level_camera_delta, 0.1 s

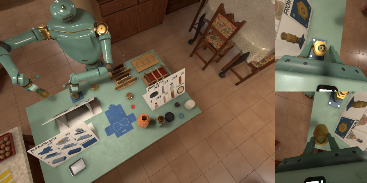R -796 1019 440, 0 100 1, 86 1 -51, 42. L -603 1157 489, -50 83 -26, -48 -1 88, 56. Base. Camera 1303, 2 92 40, 100 -2 0

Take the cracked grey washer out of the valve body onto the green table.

R500499500500500500490 L500512501500500500500 B500500500
